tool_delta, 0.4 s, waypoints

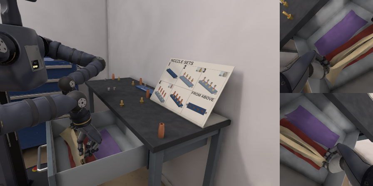R -205 411 519, -37 90 -21, 78 43 46, 0, tips 17 41 123, 23 57 124, 7 55 124, -10 42 56, -22 42 51. L -320 412 715, -38 90 -21, -78 -43 -45, 0, tips 15 -45 122, 25 -53 126, 5 -60 123, -10 -43 56, -22 -42 51. Base. Camera 1147, 1 30 96, 100 -3 0

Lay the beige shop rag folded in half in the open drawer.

R500525504501500500499t500513494i499492497m499493497r500499501l500500500 L500475503499501500500t502487494i496511496m500503499r500500500l500501500 B500500500
